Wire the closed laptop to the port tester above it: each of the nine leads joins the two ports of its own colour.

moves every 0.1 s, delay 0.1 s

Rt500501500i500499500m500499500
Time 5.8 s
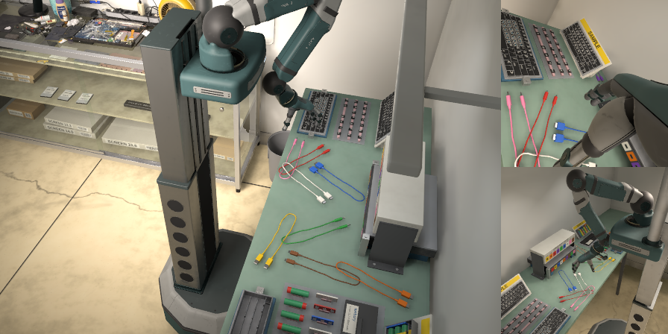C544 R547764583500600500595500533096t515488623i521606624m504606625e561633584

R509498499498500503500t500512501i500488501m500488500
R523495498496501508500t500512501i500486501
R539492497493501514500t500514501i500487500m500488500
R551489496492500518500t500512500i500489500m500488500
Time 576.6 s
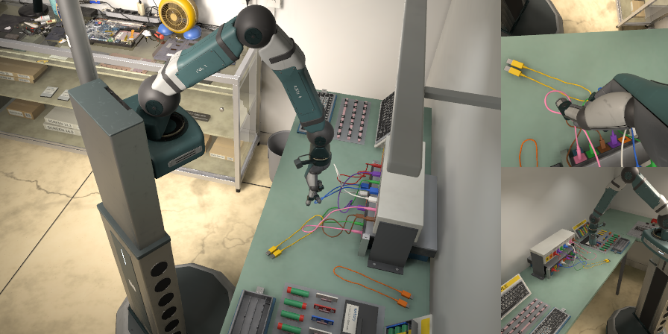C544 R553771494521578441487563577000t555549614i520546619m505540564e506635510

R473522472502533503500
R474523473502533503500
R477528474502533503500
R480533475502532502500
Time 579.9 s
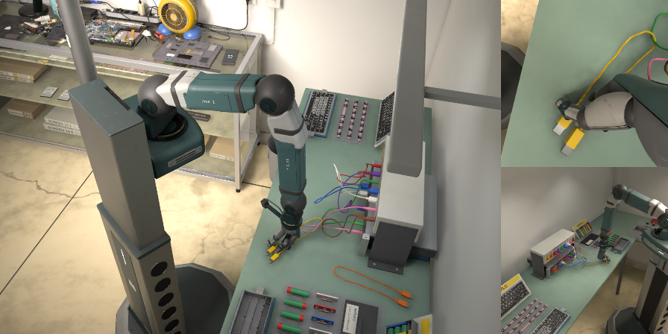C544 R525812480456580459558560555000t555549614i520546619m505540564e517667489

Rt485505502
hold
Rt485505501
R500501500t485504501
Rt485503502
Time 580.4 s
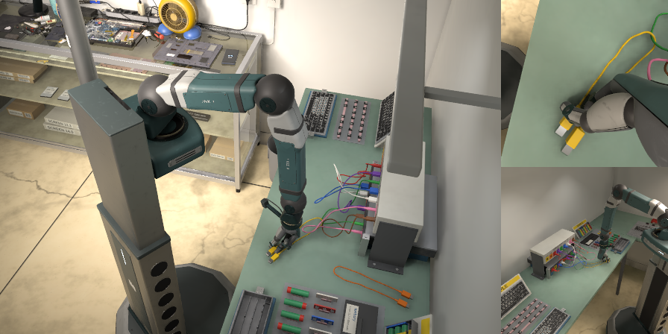C544 R525812480456580459558560555000t547551616i520547620m505540564e517667489

hold
Rt486502502
Rt486501502
Rt486500503
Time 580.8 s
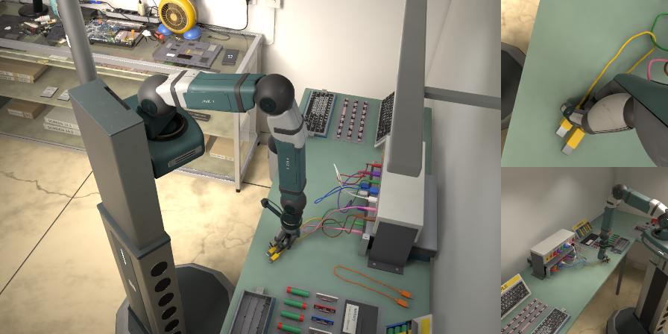C544 R525812480456580459558560555000t546550617i520547620m505540564e517667489

hold
hold
R500497500
R500493501
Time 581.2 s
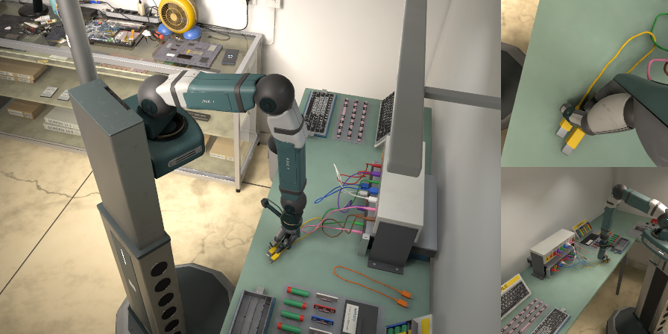C544 R525812480456580459558560555000t545549617i520549621m505540564e517666489

R500490507500497500500
R501488515500493500500
R504489525500488500500
R505492534500484500500
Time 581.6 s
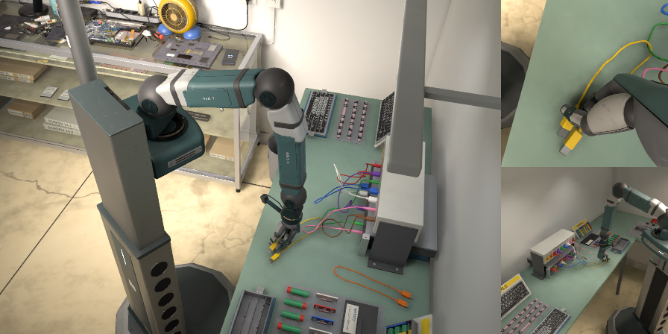C544 R526808484459580456554560559000t544549618i520550621m505540564e517662495

R506494539500479500500
R506496542500474500500
R507497544500470500500
R509498544500469500500
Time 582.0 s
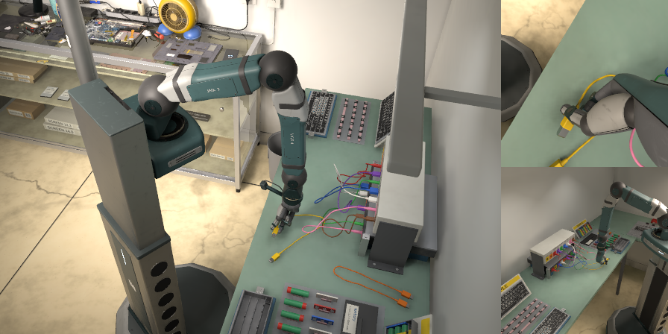C544 R529805501476580445531560573000t544549618i520550621m505540564e520659511

R509499542500468500500
R509500539500468500500
R509500537500468500500
R510500535500468500500
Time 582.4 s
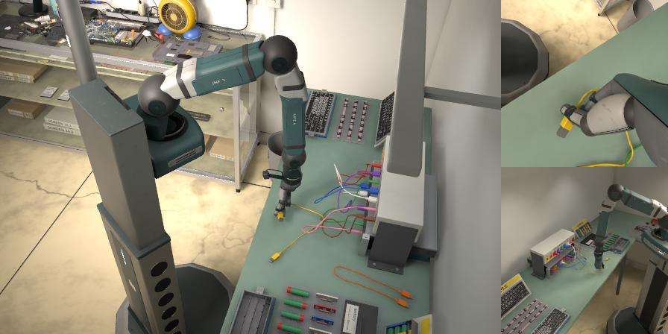C544 R534805520508580440489560579000t544549618i520550621m505540564e520659527

R510500534500468500500
R510500533500469500500
R509500528500473500500
R508500521500480500500
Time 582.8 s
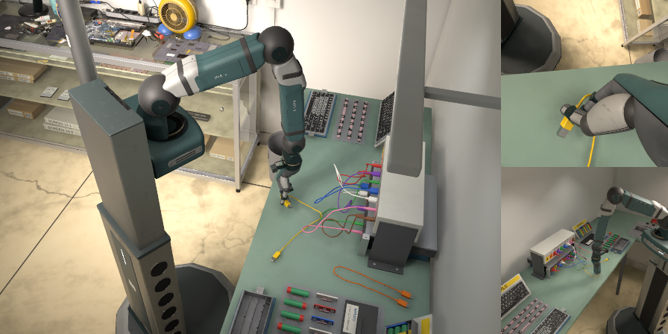C544 R539805533531580448459560568000t544549618i520550621m505540564e518660539

R504500512500489500500
hold
hold
hold
